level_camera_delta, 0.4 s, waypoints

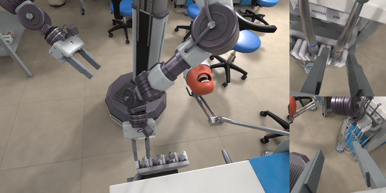R -152 423 394, 71 62 -32, -17 -29 -94, 56. L 24 600 145, 13 67 -73, -99 0 -17, 34. Camera 1364, 5 82 57, 100 -5 0

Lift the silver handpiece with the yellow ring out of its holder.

R500500500 L503500478500500500500
